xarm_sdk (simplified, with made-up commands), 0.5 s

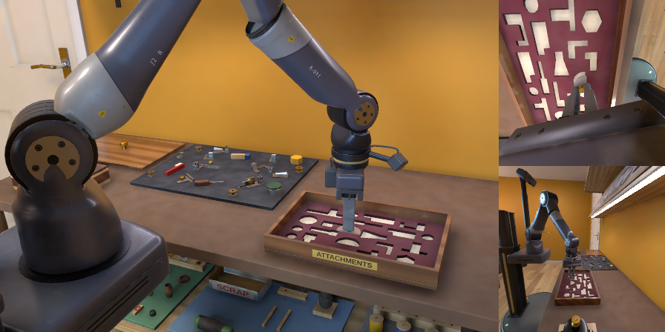R 419 -327 60, 0 0 -100, -97 -25 0, 11. Base. Camera -373 -537 515, 82 43 -38, 44 -89 -6
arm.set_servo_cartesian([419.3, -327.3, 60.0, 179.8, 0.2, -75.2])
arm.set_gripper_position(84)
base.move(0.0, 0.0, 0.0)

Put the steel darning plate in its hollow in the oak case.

arm.set_servo_cartesian([421.5, -324.2, 40.2, 180.0, -0.2, -74.7])
arm.set_gripper_position(53)
